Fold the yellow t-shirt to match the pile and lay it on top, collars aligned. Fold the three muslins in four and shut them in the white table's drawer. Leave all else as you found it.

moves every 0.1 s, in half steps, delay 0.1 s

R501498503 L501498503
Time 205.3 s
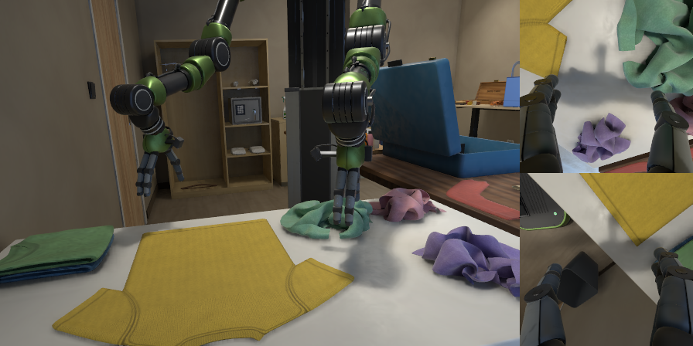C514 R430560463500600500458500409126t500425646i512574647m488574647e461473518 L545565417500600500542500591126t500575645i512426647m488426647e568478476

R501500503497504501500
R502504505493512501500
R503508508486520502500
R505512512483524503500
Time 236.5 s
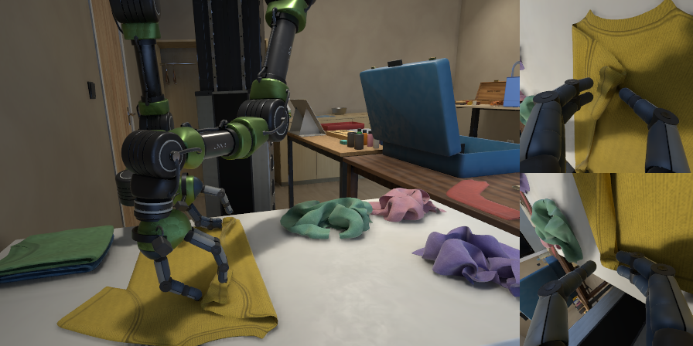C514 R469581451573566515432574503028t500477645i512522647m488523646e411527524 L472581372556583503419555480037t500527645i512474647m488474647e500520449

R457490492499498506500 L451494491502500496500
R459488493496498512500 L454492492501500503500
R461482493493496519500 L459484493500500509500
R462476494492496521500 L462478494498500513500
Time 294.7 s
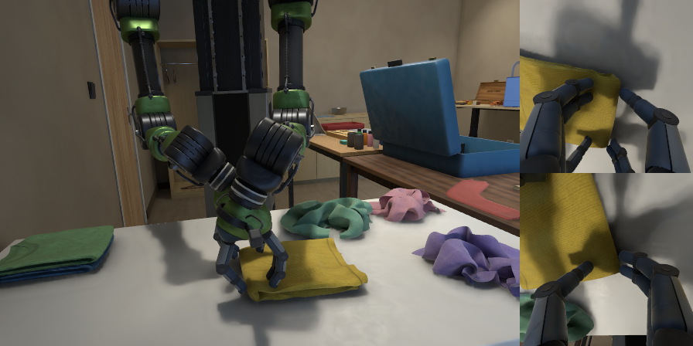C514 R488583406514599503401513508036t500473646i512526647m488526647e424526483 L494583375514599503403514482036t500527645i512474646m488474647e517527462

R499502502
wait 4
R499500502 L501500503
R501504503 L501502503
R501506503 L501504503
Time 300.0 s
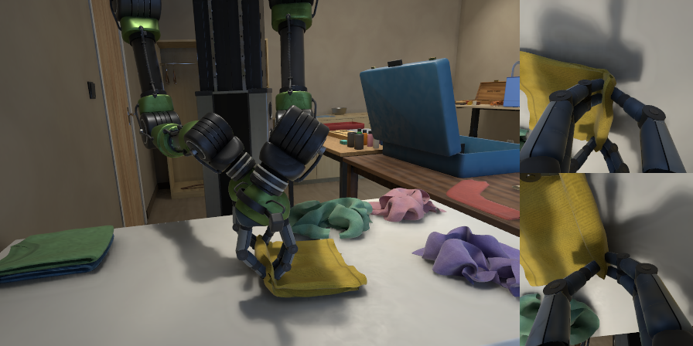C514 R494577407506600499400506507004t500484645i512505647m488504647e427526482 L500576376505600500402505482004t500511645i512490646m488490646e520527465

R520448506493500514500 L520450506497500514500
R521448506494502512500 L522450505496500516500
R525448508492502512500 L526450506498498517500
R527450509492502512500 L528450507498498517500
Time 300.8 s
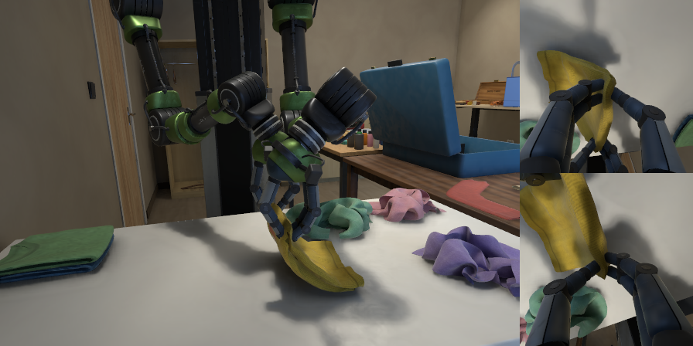C514 R503560409490599489401491509003t500484645i512505647m488505647e434524480 L508559377486599497403485481004t500511645i512490646m488490646e523528466

R525468508495502509500 L526468506497498510500
R515478505 L515478505498500508500
hold
hold
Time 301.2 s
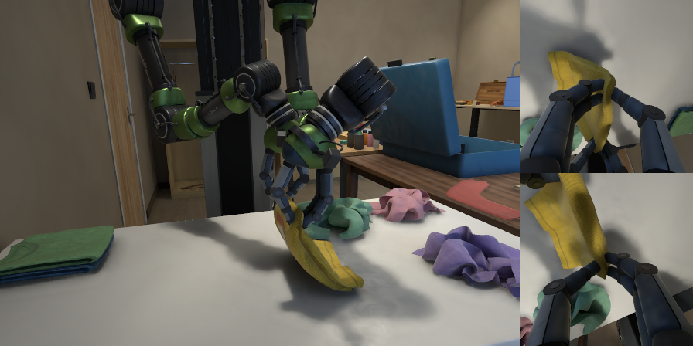C514 R507555409485598487402486511003t500485645i512505647m488505647e439522478 L513554378480598495404479481004t500511645i512490646m488490646e525528466

L499498502
hold
hold
hold
hold
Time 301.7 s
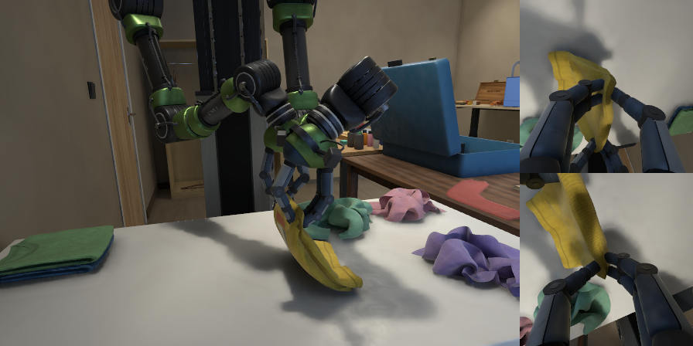C514 R507554409485598487402486511003t500485645i512505647m488505647e439522478 L513554378479598495404479481004t500511645i512490646m488490646e525527465

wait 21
R498496504 L499496502
R498486504e500488500 L499484502e501488498
R498468504e500470500 L497468501e501470498
R499450502e501454498 L496450503e501454498
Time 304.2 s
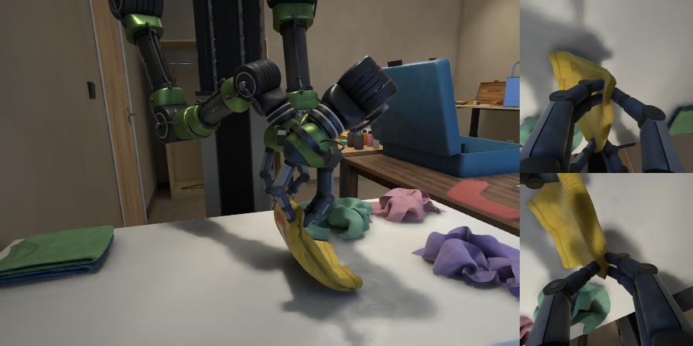C514 R507554409485598487402486511003t500484645i512505647m488505647e439521478 L513554378479598495404479481004t500511645i512490646m488490646e525527465

R499438502e503448499 L498438504e500448496
R498436504e504448497 L498436504e500448496
R498442504e501450498 L499442502e500450496
R499450502e500450500 L499448502e501450498
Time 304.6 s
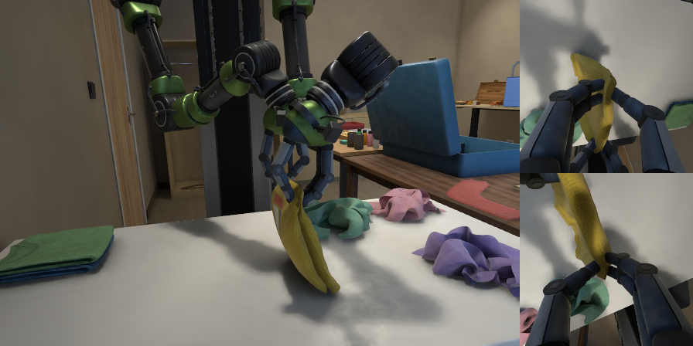C514 R507544409485598487401487511003t500484645i512505647m488505647e439513477 L513544378479598495404479481004t500511645i512490646m488490646e525519465

R499454502e500450500 L499452502e500450500
R499460502e499450502 L499460502e499450502
Re498466504 Le499466502
R498490504
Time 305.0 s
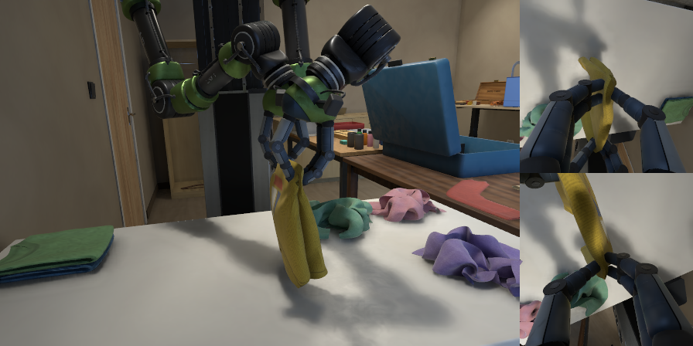C514 R507536409485598487402486511003t500485645i512505647m488505647e439504477 L513535378479598495404479481004t500511645i512490646m488490646e525510465

hold
hold
hold
hold
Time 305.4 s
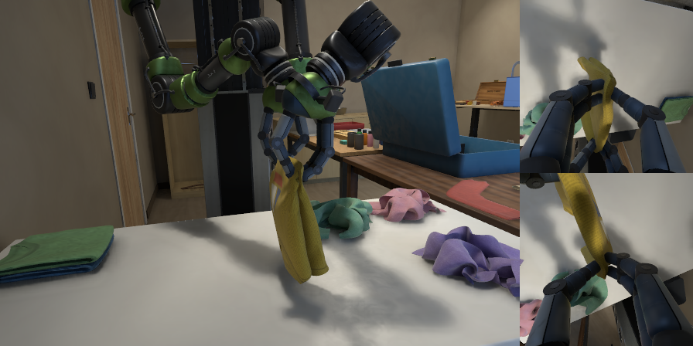C514 R507535409485598487402486511003t500485645i512505647m488505647e439502478 L513534378479598495404479481004t500511645i512490646m488490646e525508465

hold
hold
hold
R484484501495500504500 L486482502500498504500
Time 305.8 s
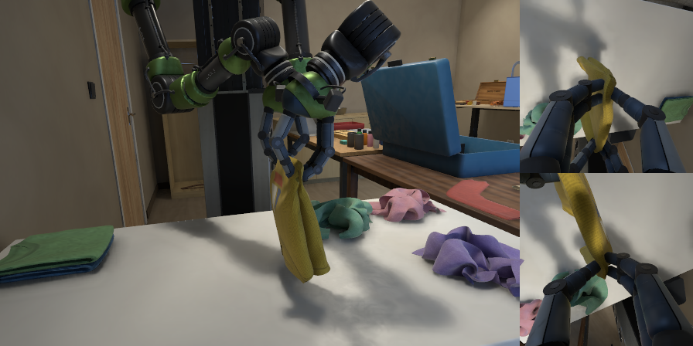C514 R507535409485598487402486511003t500485645i512505647m488505647e439502478 L513534378479598495404479481004t500511645i512490646m488490646e525508465

R470468501492502507500 L470466501497498510500
R459456501488504510500 L460456500497498514500
R454454501487504512500 L456454502496498516500
R450458501487504512500 L454458501497498519500
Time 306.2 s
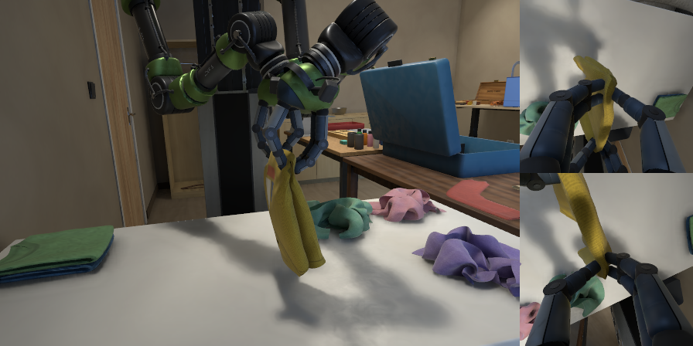C514 R503530409482597483402484512003t500485645i512505647m488505648e438502479 L509530378475597494405474480004t500511645i512490646m488490646e525508465

R448464500489504512500 L450466501497498519500
R445476501492502512500 L447478502498498517500
R443484502493502510500 L443486502498498513500
R437490504495500509500 L439490505497500510500
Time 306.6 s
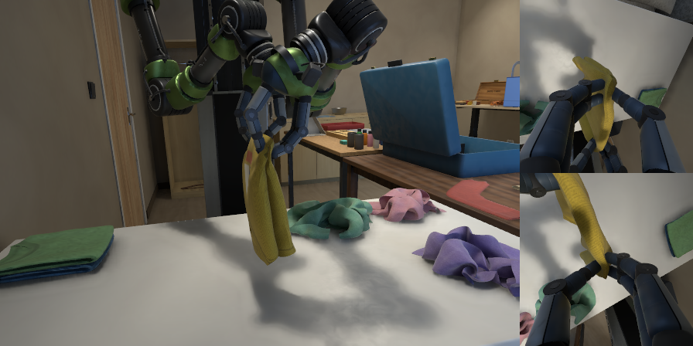C514 R494524409475594477404478516003t500485644i512505647m488505648e436504481 L500524377465593492409464480004t500511645i512490646m488491646e524508466

R434492507495500509500 L436492508498500508500
R430492509498500508500 L432492510500500509500
R429494511498502508500 L429492511500500509500
R426494514498502508500 L426492514500498509500
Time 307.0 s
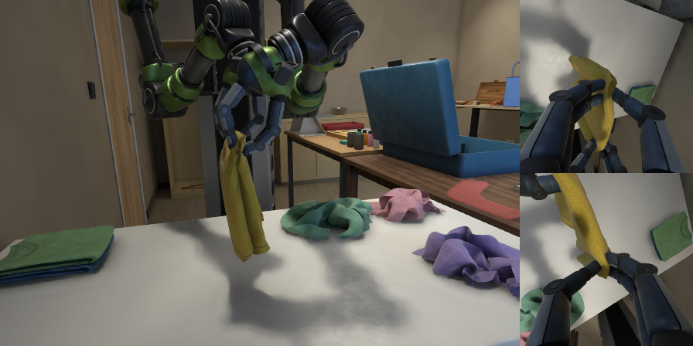C514 R482523409470592475405474516003t500485644i512505647m488505648e431506484 L489522378460591492411459480004t500511645i512490646m488491646e522508467

R423494515496502507500 L423494515500498509500
R419494517496500507500 L421494518499498511500
R417494518495500509500 L418494519499500511500
R416496520497500510500 L416494520497500510500
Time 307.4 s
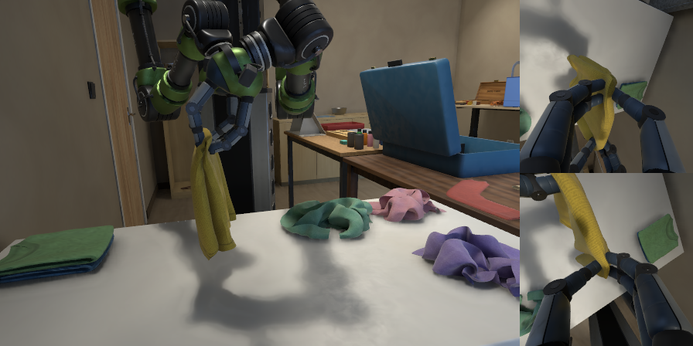C514 R469522411466590473406470517003t500485644i512505647m488505648e425508489 L475521380455589492414454479004t500511645i512490646m488491645e520509470

R413496521497502510500 L414496519498500508500
R413496521497502510500 L413496521500498509500
R410496522497502510500 L413496521499498511500
R410496522497500510500 L410496522499500511500
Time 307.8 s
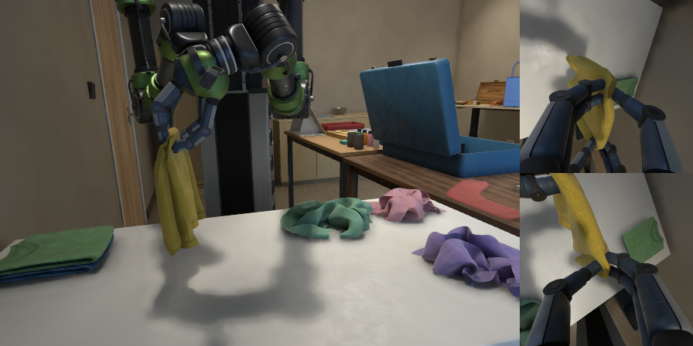C514 R453521414462588472408466518003t500485644i512505647m488505648e418509496 L460521383451587491416450479004t500511645i512490646m488491645e519509472

R409496523498500508500 L410498522499500511500
R410498522496500507500 L410498522499500511500
R410498522495502509500 L410498522499498511500
R411498520497502510500 L411496520499498511500
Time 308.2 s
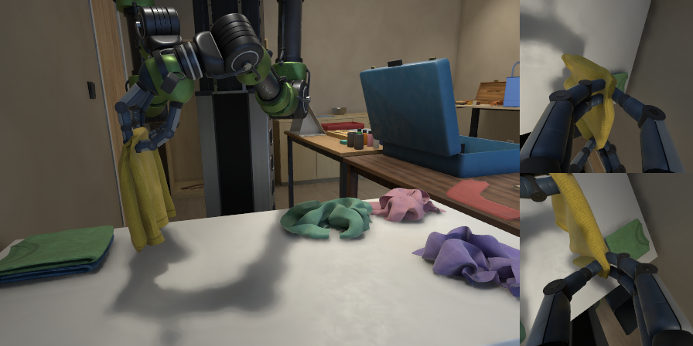C514 R437520418458586470409462519003t500485644i512505647m488505648e413510505 L443521387446584491419445479004t500511645i512491646m488491645e517509473

R412498518497502510500 L412498518499498511500
R413498516497500510500t500523489 L416498515499500511500
R416500515497500510500 L417498514500500509500
R417500514 L417498514500500509500
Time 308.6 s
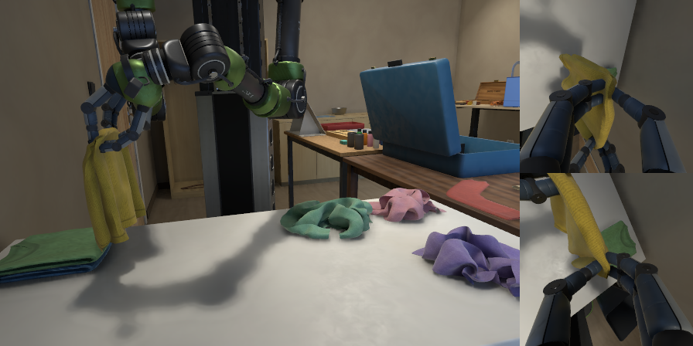C514 R420520420453583469412458520003t500485644i512505647m488506648e410509513 L427520389441580490423441478004t500511645i512491646m488491645e514509472

R418500512498502508500 L418498512
R419498513 L420498511499498506500
R422498512499502506500 L420498511499498506500
R422500512499500506500 L422500512498498508500
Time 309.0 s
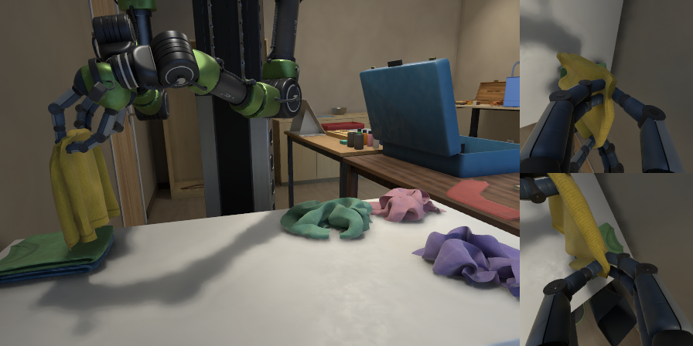C514 R405520422450581468413455521003t500485644i512505647m488506648e411509519 L412520391438578490425438478004t500511645i512491646m488491645e509508469

R423500510498500508500 L425500511
R426500509 L426498509499500506500
R428498508497502505500 L428498508499500506500
R430500509499502506500 L431498507499500506500
